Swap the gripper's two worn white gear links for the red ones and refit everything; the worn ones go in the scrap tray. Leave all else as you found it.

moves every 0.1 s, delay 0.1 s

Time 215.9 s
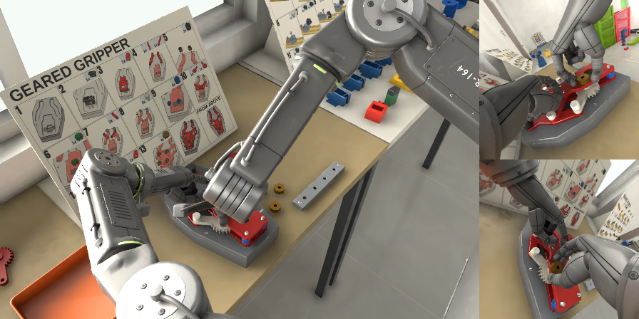C546 R494658365499600500494500600026t513520604i520558605m505559605r492534555l482533550e546569376 L480663373536593495433522430000t527435579i524408601m504467553r492468549l481468546e483616299

hold
Li498507503
Rt500502500i500499500m500498500
R500500500500499500500t500505500i500496500m500496500
R501500500500497500500m500496500 Li498507502
R501500500500494500500t499500500i501500500m500501500 Li498506502
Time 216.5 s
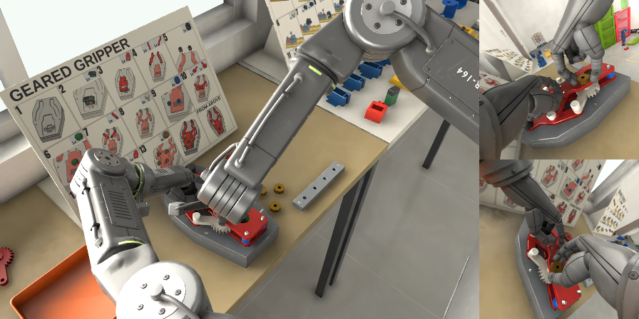C546 R494658365500600500494500600019t513524605i520555605m505556605r492534555l482533550e546569376 L480663373536593495433522430000t527435579i524408602m504467553r492468549l481468546e483616298

R501500500500488500500t500503499i500500499m500499499r500500499l500500499 Li498507502
R501500500500470500500t501508497i500498499m500496498r500500498l501500498e512492510
R501500500500449499500t501512497i499495499m500494498r500500497e526502532
R501500500500433499500l501500498e540512551
R502500500500426500500r500500498l500500498e552528564
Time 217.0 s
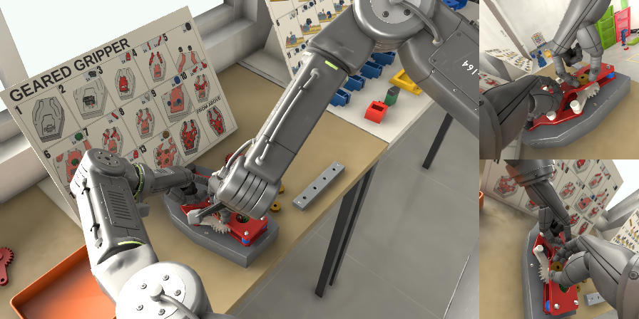C546 R494658365501600500442501581015t515526604i519553604m506555604r492534553l483533548e552568384 L480663373536593495433522430000t527435579i524408602m504467553r492468549l481468546e483616298

R502500501499423501500t498509497r500500498l500500498e557529560 Li499507502
R502500501500423501500r500500498l500500498e557530552
R501499501500428501500r500500498e548525538
R501500501500435501500r500500498l500501498
R501500501499441501500e518499508
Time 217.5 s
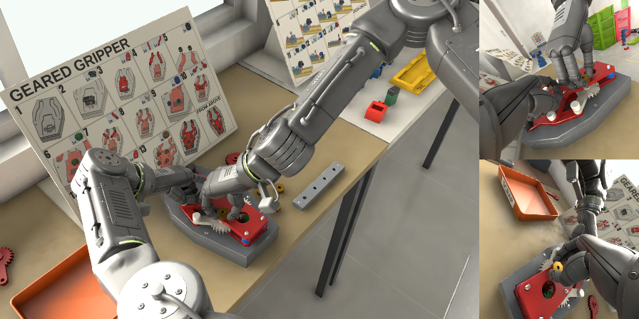C546 R495658365503600501400502504015t515527604i519553604m506555604r492534550l482533545e572578403 L481663374536593495433522429000t527435579i524408602m504467553r492468549l481468546e483616298

R499499502499447502500t497508498r500501498l500501498e512505507 Li498506502
R498499502499452502500e511529513
R497499501499455503500e511555518
R498500502498449501500t496509497r499501499l500501499
R499500502498439500500m500497500
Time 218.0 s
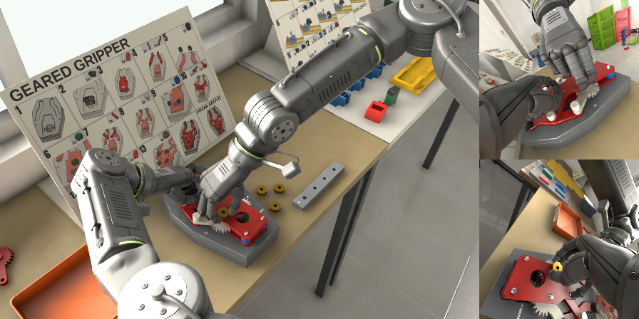C546 R495658366501600502426503433015t515526604i519553604m506554604r492535548l482535543e576589407 L481663374536593495433522429000t527435579i524408602m504467553r492468549l481468546e483616298

R499500501498429500500t495509497 Li499506502
R499500500497424500500r500501499e457531481
R499500499497429500500t494508497e451513475
R499499498497439500500i500496499m499495498e452496471 Li499505502e501500502
R499500497498448500500t494507498e453477467
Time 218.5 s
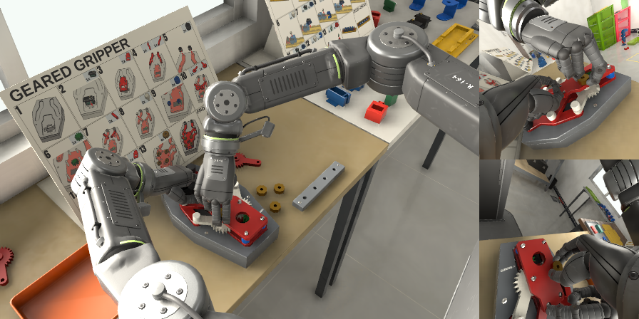C546 R495658366500600501504501400015t514527603i520553605m506555605r492536547l482535543e562600401 L481663374536593495433522430000t527435579i524408602m504467553r492468549l481468546e483616299

R499500497499455500500e450454457 L501502498
R498499498500469500500e462454461
R498499499501483500500t496509497i500499500m500497499
Li498505502
Rt495510497
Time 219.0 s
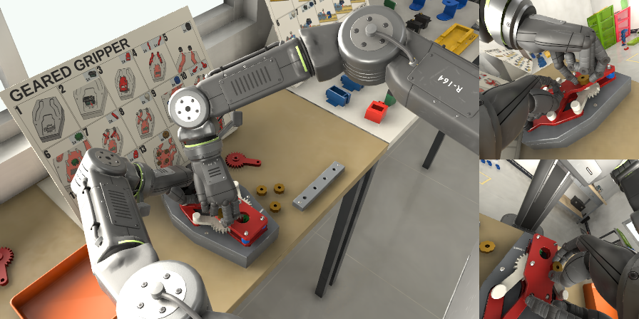C546 R495658366500600500543500410015t514526604i520553605m505555605r492536547l482535543e550587390 L481663374536593495433522430000t527435579i524408602m504467553r492468549l481468546e483615298

hold
hold
R499499498500501500500t498505499i500499500m500497500
R499499498500503500500t500501500i500499500m500499500
R499499498500507500500t500499500i500501500m500501500e504507506
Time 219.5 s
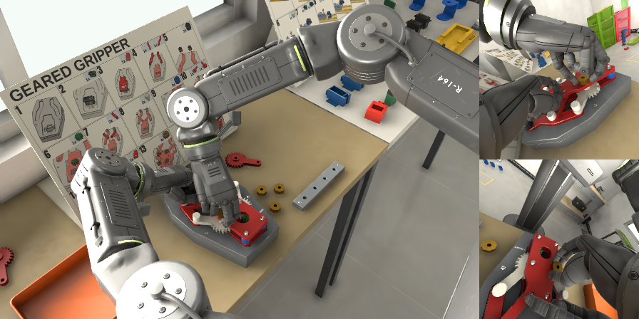C546 R495658366500600501543500410016t513525604i520553605m506556605r492536547l482535543e550586390 L481663374536593495433522430000t527435579i524408602m504467553r492468549l481468546e483615298

R499499498500514500500t500498500i500502500e512510513
R500500498500532500500i500502500m500502500e527514526
R500499499500552500500m500501500e543515536
R501499500500568501500i500501500
R501498500500575501500e555497533
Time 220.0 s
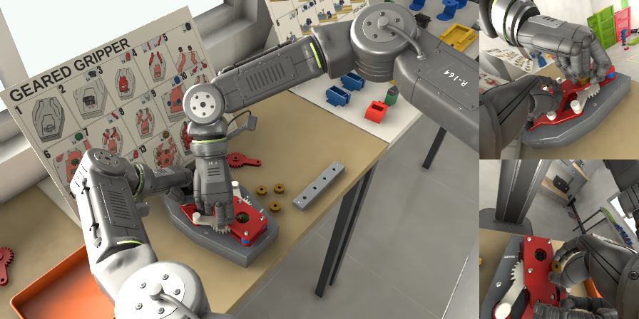C546 R494658366501600502496502400021t513523604i521555605m506557605r492536547l482535543e561590400 L480663374536593495433522430000t527435579i524407602m504467553r492468549l481468546e483615298

R501498499499578502500
R500498497498575502500
R500497497498560503500e508443487
R501497497498542502500
R501498498498528501500
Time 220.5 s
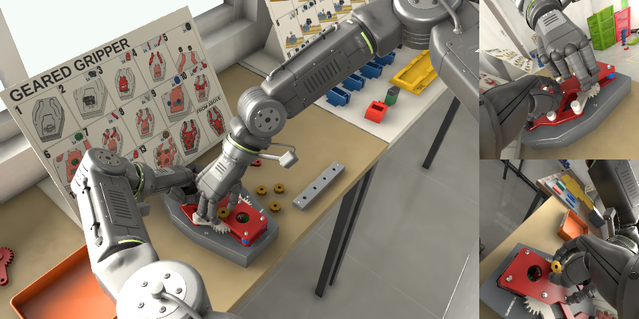C546 R494658366501600501415501447023t513521604i521557605m506557605r492536547l482535543e571574401 L481663374536593495433522430000t527435579i524407602m504467553r492468549l481468546e483615298

R501499500499523501500e484461471
R501499500500521500500t501502499e487472477
R502499499500520500500e494486488 Li498506501
R501499498500519500500e502503503
R501501498500524500500
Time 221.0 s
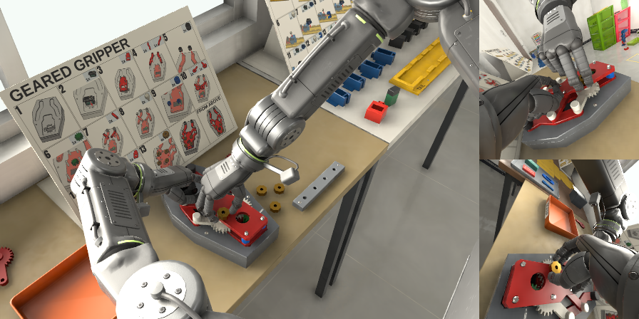C546 R495657366501600500405501470021t513523604i521557605m506557605r492536547l482535543e568564394 L481663373536593495433522430000t527435579i524408601m504467553r492468549l481468546e483615298

R500501498500540500500e514550532 Li498507502
R499499500501557500500e504554526
R499498502501570501500
R499498503501576502500e465519487
R499499500501577501500e449494465
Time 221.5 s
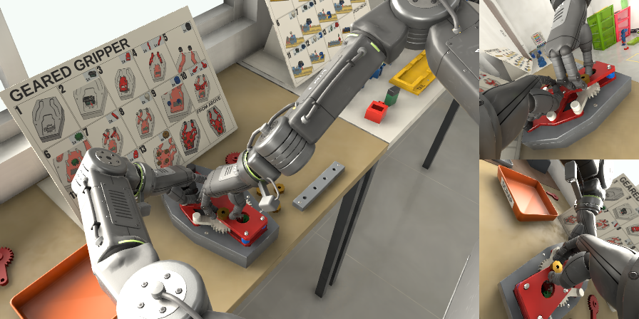C546 R495658366502600499409502542021t514523603i521557605m506557605r492536547l482535543e567580401 L481663374536593495433522430000t527435579i524408601m504467553r492468549l481468546e483615298

R499499498502578501500e440472443 Li498507503
R500500498502578500500e441468433
R501499499503573499500e449470430
R501499499502552499500e466481448 Li498506502
hold
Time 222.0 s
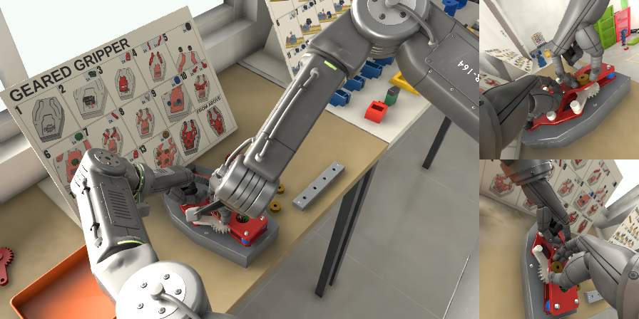C546 R494658366500600499487501599021t513523603i521556605m506557605r492536547l482535543e547569378 L480663373536593495433522430000t527435579i524408602m504467553r492468549l481468546e483615298

R501499500501511500500
R501499500t500500501
hold
hold
Rt499499500i499500500r500499502l500499502
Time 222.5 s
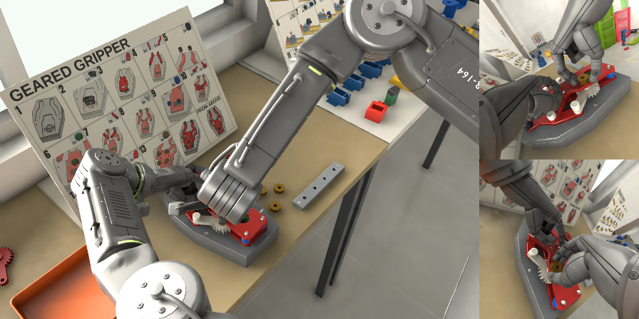C546 R494658366500600500496500600021t513523604i521556605m506557605r492536547l482535543e546568375 L481663373536593495433522430000t527435579i524408602m504467553r492468549l481468546e483615298

R501500500500499500500t499500500r500498509l501498507 Li499506503
R501500500500497500500t500505499i499498500m500498500r500498508
R501500500500493500500t500502500i500499500l500499505
R501499500500486500500m500499500 Li498505502
R501500500500468500500t500505499i500498500m500498499l500500499 Li498506502
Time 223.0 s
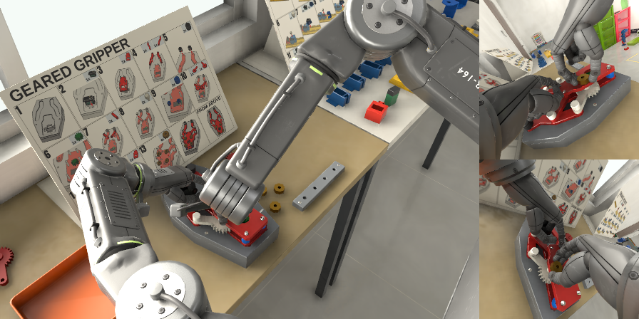C546 R494658366500600500490500599020t513523604i520556605m506556605r492534555l482533550e546568376 L480663373536593495433522430000t527435579i524407602m504467553r492468549l481468546e483615298

R501500500499448500500t501510497i499496499m499496498r500500498l501500498e529505538
R501500500499432499500e542515554
R502500500499425500500t500510497m500496499r500500497l501500498e553528565
R502499500500423501500l500500498e559532562 Li499506502
R502499501500423502500i500497499m500496499r500500498l500500498e558531552
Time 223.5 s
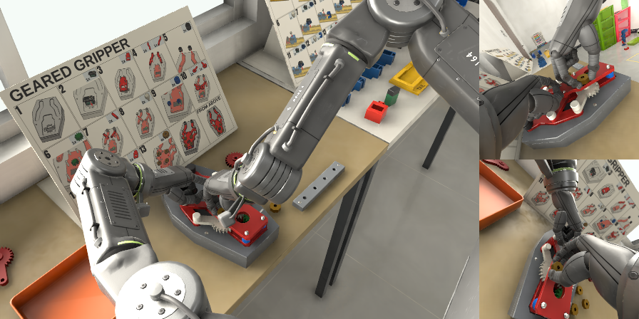C546 R495658365502600500413502549015t515526604i519553605m505555604r492533552l482533547e561573394 L480663374536593495433522430000t527435579i524407602m504467553r492468549l481468546e483615298

R501499501500429502500t497509498r500500498l500500498e548525537 Li499505501
R501500501499435501500r500500498
R501500501499441501500r500500498l500501498e515497506 Li498506501
R499499502499448502500r500501498e511506507
R497499502499453503500e511533514 Li498506502
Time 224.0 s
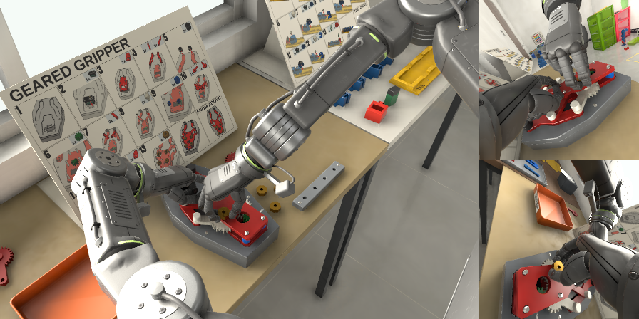C546 R495658365503600501404503471014t514527604i520553604m505555604r492534549l482534544e574577403 L481663373536593495433522430000t527435579i524408601m504467553r492468549l481468546e483615298

R497499501499455502500e511556518 Li499508502
R498499502499448501500
R499500502498437500500t495509496r500501499l500501499 Li499506502
R499500501498428500500t494509497
R499500500497424500500t493508497e455530480
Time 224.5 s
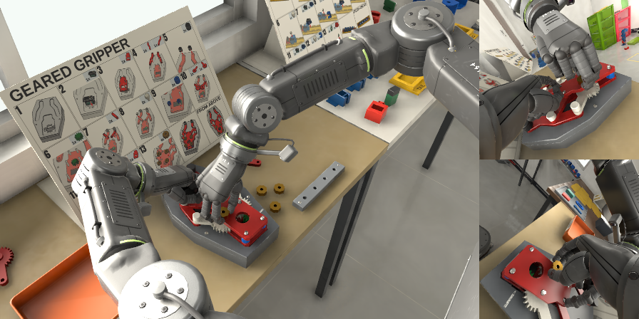C546 R495658366501600503460503409015t516527604i520554605m505555604r492535548l482535543e573598407 L481663373536593495433522429000t527435579i524408601m504467553r492468549l481468546e483615298

R498499499497430500500r499501499e451512474 Li499506503
R498499498497440500500i500495499e452495471 Le501500502
R498500497498449500500e454473466
R499500497499457500500e452451457 Li498507502
R498499498500470500500e462454461
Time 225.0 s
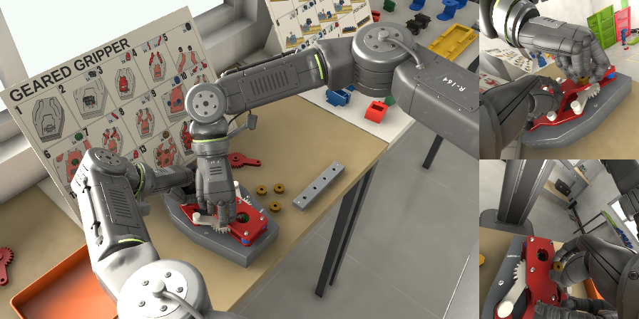C546 R495658366500600500531500405015t514526604i520552604m505554604r491536547l482535543e555594396 L481663374536593495433522430000t527435579i525408602m504467553r492468549l481468546e483615298

Ri499499500 Li498506502
Rt494510497
hold
Ri500497499
Li498506502
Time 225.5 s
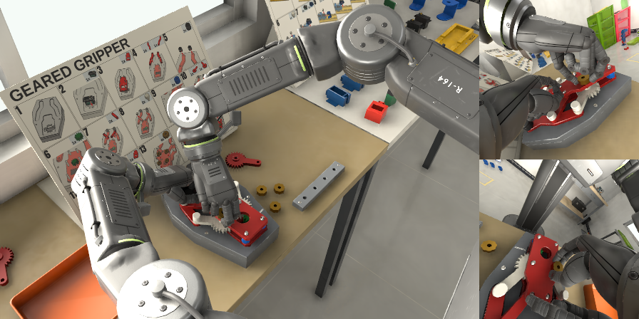C546 R495658366500600500544500410015t513526604i520553605m505555605r491536547l482535543e550586389 L481663374536593495433522430000t527435579i525408602m504467553r492468549l481468546e483615298

Rt498504499i500499500m500498500
R498499498500502500500t501500500i499500500m500499500
R498499498500505500500t500499500i499501500m500501500e504505504
R499499498500509500500t499499500i500502500m500502500e507509509
R500499498500522500500t499498500i500502500e519513520
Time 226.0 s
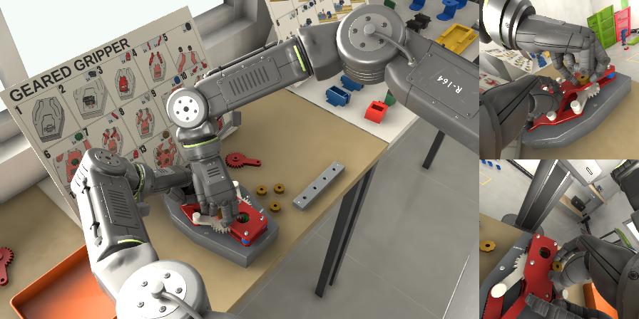C546 R495658366501600500540500408019t514524604i520555605m505556605r491536547l482535543e551587390 L480663373536593495433522430000t527435579i524408602m504467553r492468549l481468546e483615298

R501499499500543500500e535514532
R501499500500561500500e550512539
R501498500500573501500t499500500i500501500 Li497506502
R500498500500577501500e551488527
R500498498499578502500
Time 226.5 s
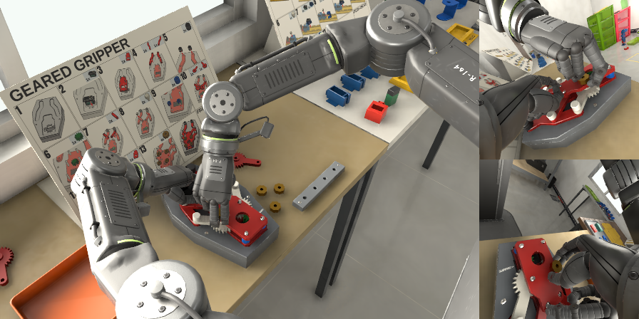C546 R495658366502600503455503411022t513523604i520557605m505557605r491536547l482535543e567588403 L481663374536593495432522430000t527435579i524408602m504467553r492468549l481468546e483615298

R500497497498568502500e516447493
R500497497498550503500
R501498498498534502500r500499501l500500501
R501499500499525501500e485457471
R501499500500522500500t501501499r500500501e486468475
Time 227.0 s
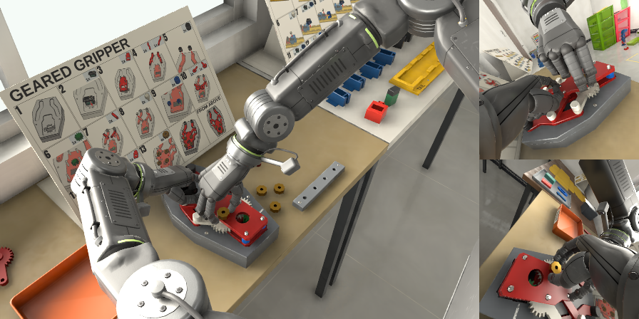C546 R494658366500600500411500455023t512521604i520557605m505557605r491535548l481535544e570569398 L481663373536593495432522430000t527435579i524408602m504467553r492468549l481468546e483615298

R502499500500520500500t501502499e491480483
R502499499500519500500 Li498506502
R501500498500520500500e506511510
R500501497500532500500t500499501i500501500r500500502l501499502e513539528
R499500499500549500500t500498501m500501500r500500503l501499503e509555530
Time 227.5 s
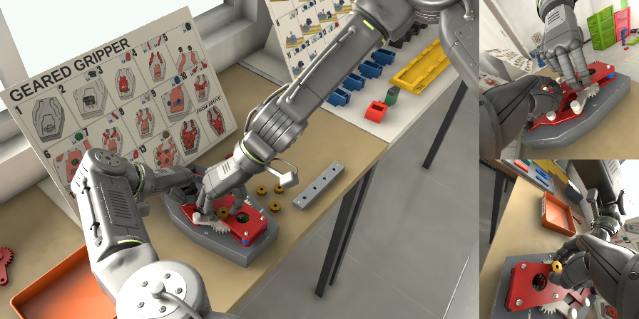C546 R495658365502600500401502485023t513522604i520557605m505557605r491535550l482534545e570567397 L481663373536593495432522430000t527435579i524408602m504467553r492468549l481468546e483615298

R499498501501564501500r500500503l500500503 Li499506502
R499498503501574501500l500500501e475531498
R499498501501577501500r500500502l500500501e456507476
R499499499501578501500t500499500l500500501e444482453
R500500499502578500500i500501500r500500502e441471439
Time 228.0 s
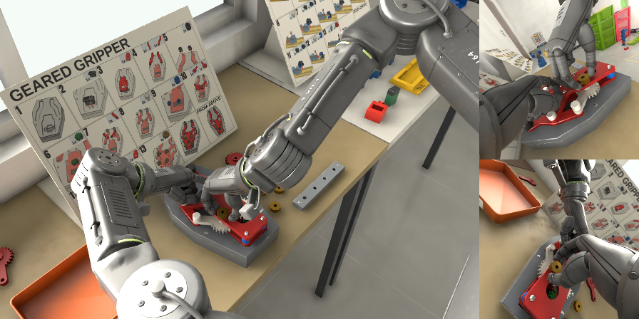C546 R494658366501600498427502568025t513521604i520558605m505558605r491535553l482534547e561578396 L480663374536593495433522430000t527435579i525408602m504467553r492468549l481468546e483615298

R501500499503578499500l500500501e444468429
R501499499503563499500e457475437
R501499499502540500500r500499501
R501499499 Li498506502
hold
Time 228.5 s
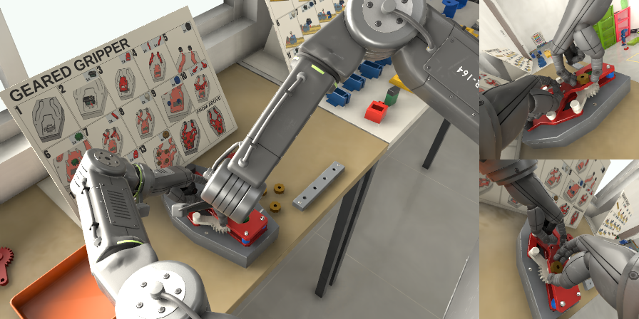C546 R494658366500600500495500600026t513520604i520559605m505558605r491534555l481534548e546568376 L480663373536593495433522430000t527435579i524407602m504467553r492468549l481468546e483615298

Rr500499501l500500501
hold
Rt500503500i500498500m500497500l501499501
R501499500500499500500t500504500i500496500m500495500l501499501
R501499500500496500500t500504500
R501499500500493500500t500503500i500496500
